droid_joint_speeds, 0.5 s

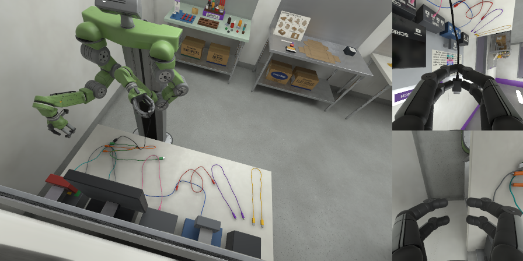R joints 14 -26 84 62 113 157 9, 453 -290 129, 5 0 -100, 1 100 0, 30, tips 18 -23 131, 18 23 130, -18 23 130, -18 -23 130. L joints -57 -40 75 114 19 153 58, 343 211 396, 59 75 -31, -79 62 0, 0, tips 19 4 146, 18 -4 146, -18 -15 145, -18 14 146. Torso joints 740. Base. Camera 895 489 1124, -59 -2 -81, -22 96 14

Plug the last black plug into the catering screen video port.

[-0.01, -0.01, 0.00, 0.01, 0.00, 0.00, 0.01, 0.76, 0.000, 0.000, 0.000, 0.000, 0.000, 0.000, 0.000, 0.000, 0.000, 0.000, 0.000, 0.000, 0.00, 0.00, 0.00, -0.01, 0.00, 0.00, 0.00, 1.00, 0.000, 0.000, 0.000, 0.000, 0.000, 0.000, 0.000, 0.000, 0.000, 0.000, 0.000, 0.000, 0.000, 0.000, 0.000, 0.000]
